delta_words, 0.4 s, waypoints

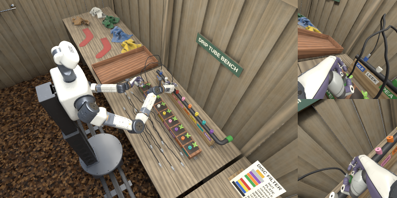R 180 1192 1074, 23 38 90, 96 9 -28, 13, tips 17 27 106, 17 67 107, 6 43 71, -10 40 65, -21 39 59. L -55 1270 1141, 93 37 1, -1 5 -100, 13, tips 18 -28 107, 17 -67 108, 6 -44 71, -10 -41 65, -22 -39 56. Base. Camera 2204, -1 80 60, 100 1 0

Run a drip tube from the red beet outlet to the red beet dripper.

R left 98 up 31 near 108 tipnear 9 ccw 1 tipleft 3 close 1t500501501i500498501m500501503r500500501l500500501 L left 86 up 23 near 11 tipaway 1 tipleft 19 close 1t500500499i500501500m500500504r500500500l501500504 B500500500
